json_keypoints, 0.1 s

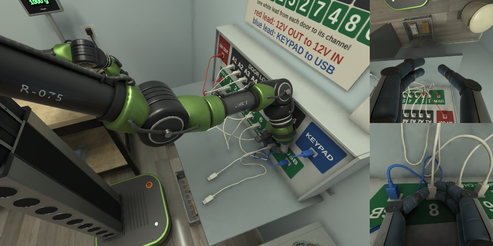R 702 -182 95, 16 9 -98, -12 99 7, 9, tips 0 -12 144, 12 16 146, -12 13 147. L 250 259 165, 37 -8 -93, 21 98 0, 24, tips 0 21 146, 12 -20 146, -12 -20 146. Base. Camera 319 -429 657, 16 63 -76, 95 -30 -5
{"right": {"points": [682.5, -192.3, 213.1, 704.1, -196.3, 94.2, 700.5, -167.3, 96.2], "thumb": [0.0, -11.8, 143.5], "index": [11.5, 15.6, 146.4], "middle": [-11.5, 13.5, 146.8]}, "left": {"points": [205.8, 268.8, 276.1, 254.6, 281.2, 164.9, 245.4, 237.8, 164.9], "thumb": [0.0, 21.2, 145.7], "index": [11.5, -20.5, 146.4], "middle": [-11.5, -20.1, 146.4]}, "base": [0.0, 0.0, 0.000]}

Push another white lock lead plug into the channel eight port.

{"right": {"points": [682.1, -191.6, 213.1, 703.8, -191.0, 94.6, 701.4, -171.2, 96.0], "thumb": [0.0, 14.9, 127.6], "index": [11.5, -8.6, 135.4], "middle": [-11.5, -11.8, 134.6]}, "left": {"points": [208.7, 268.6, 275.7, 257.1, 280.9, 164.4, 247.9, 237.7, 164.4], "index": [11.5, -20.3, 146.3], "middle": [-11.5, -20.0, 146.5]}, "base": [0.2, 0.0, 0.000]}
